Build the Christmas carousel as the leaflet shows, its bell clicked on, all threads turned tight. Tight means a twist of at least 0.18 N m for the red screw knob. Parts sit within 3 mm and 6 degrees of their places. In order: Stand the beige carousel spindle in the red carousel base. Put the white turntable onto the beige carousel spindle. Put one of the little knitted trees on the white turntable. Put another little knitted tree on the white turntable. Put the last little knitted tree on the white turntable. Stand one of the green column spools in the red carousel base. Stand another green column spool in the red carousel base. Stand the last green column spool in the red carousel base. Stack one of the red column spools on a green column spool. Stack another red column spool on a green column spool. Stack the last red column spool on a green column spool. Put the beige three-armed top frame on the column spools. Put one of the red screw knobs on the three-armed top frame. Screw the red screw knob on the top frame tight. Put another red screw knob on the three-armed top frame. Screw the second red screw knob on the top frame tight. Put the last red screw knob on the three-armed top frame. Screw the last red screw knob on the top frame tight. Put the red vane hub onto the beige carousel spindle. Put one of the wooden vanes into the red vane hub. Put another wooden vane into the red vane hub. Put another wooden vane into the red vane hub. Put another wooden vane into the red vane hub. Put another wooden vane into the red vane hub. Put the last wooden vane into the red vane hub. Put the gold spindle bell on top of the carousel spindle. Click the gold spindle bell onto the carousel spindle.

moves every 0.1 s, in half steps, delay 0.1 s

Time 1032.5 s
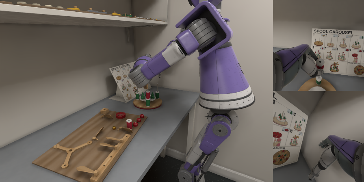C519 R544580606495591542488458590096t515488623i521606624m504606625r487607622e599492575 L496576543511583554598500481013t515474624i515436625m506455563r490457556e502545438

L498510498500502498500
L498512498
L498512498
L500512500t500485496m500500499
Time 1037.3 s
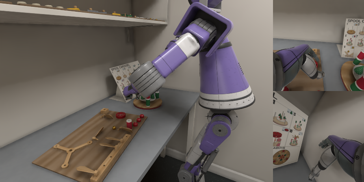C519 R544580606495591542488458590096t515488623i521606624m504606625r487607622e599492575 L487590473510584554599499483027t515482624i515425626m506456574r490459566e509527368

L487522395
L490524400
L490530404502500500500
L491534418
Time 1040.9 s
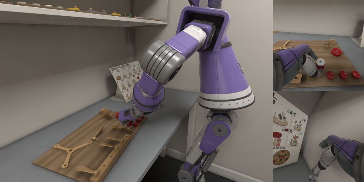C519 R544580606495591542488458590096t515488623i521606624m504606625r487607622e599492575 L484606439508583555599501485013t515474624i515436625m507456567r490459559e516515357

L516448527500504500500
L529442546500506500500m500500497r500499498
L540444564500508500500
L545454573500508500500m500499498r500499499
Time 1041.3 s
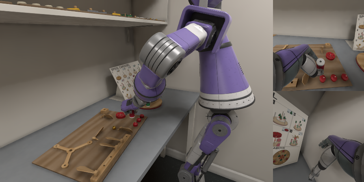C519 R544580606495591542488458590096t515488623i521606624m504606625r487607622e599492575 L490594449510583554598501481013t515474624i515436625m507456564r490458557e515512357

L549460581502510498500
L549464583502510500500
L552468587500510500500
L552472587500510500500e473566554
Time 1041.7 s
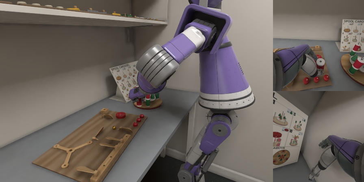C519 R544580606495591542488458590096t515488623i521606624m504606625r487607622e599492575 L501586467514583554597500474014t515474624i515436625m507455563r490457556e512523363

L552476587500510500500e472568566
L550478587500510500500e475570576
L550480587500510500500e481570585
L550482587500508500500e486568595
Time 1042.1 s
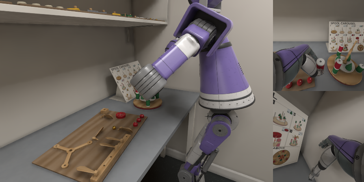C519 R544580606495591542488458590096t515488623i521606624m504606625r487607622e599492575 L512581486518583552594500467014t515474624i515436625m507455563r490457556e506539380

L550482589500506500500e491562605
L550484591500504500500e495556613
L548486589500504500500e503550614
L548488589e511542616
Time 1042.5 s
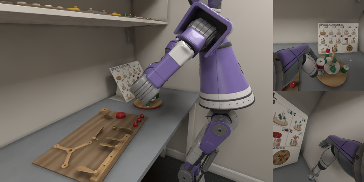C519 R544580606495591542488458590096t515488623i521606624m504606625r487607622e599492575 L523578506520583552593500463014t515474624i515436625m507455563r490457556e505551404

L546488591e519532615
L544488591e525522611
L542492592e527516606
L536496592e528508598
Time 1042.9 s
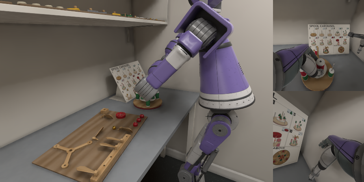C519 R544580606495591542488458590096t515488623i521606624m504606625r487607622e599492575 L532575527521583551593500463014t515474624i515436625m507455563r490457556e510557429

L523498583e525500581
L506502566e518494555
L495504540e508494530
L495500516
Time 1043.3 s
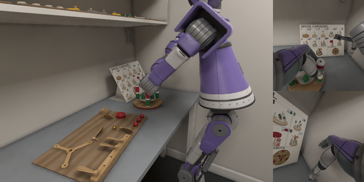C519 R544580606495591542488458590096t515488623i521606624m504606625r487607622e599492575 L535576541520583551593500463014t515474624i515436625m507455563r490457556e514556442

L498500502
hold
hold
L498502500500498500500
L496504500498498498500
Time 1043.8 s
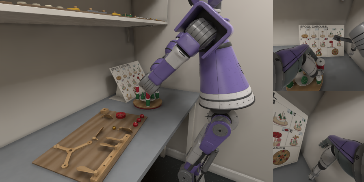C519 R544580606495591542488458590096t515488623i521606624m504606625r487607622e599492575 L534576542520583552593500463014t515474624i515436625m507455563r490457556e514556443

L496508500498498498500
L498508500
L500510500
L500510500
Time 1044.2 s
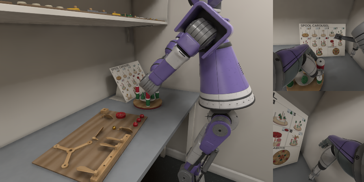C519 R544580606495591542488458590096t515488623i521606624m504606625r487607622e599492575 L534578542520584551593499464014t515474624i515436625m507455563r490457556e514556442

L500510500
L500508500
L500506500
L500504500
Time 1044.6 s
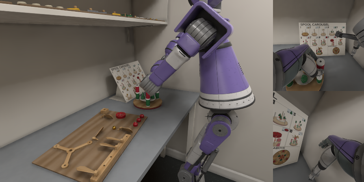C519 R544580606495591542488458590096t515488623i521606624m504606625r487607622e599492575 L534579542520584551593499464014t515474624i515436625m507455563r490457556e515557442

hold
hold
hold
L500514500t500485496
L500530500
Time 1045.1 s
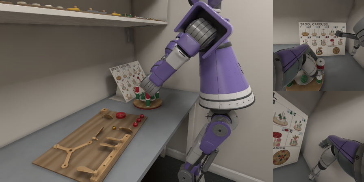C519 R544580606495591542488458590096t515488623i521606624m504606625r487607622e599492575 L534580542520583551593499464014t515474624i515436625m507455563r490457556e515557441

L500548500e505508490
L500560500
L500556498
L500546498
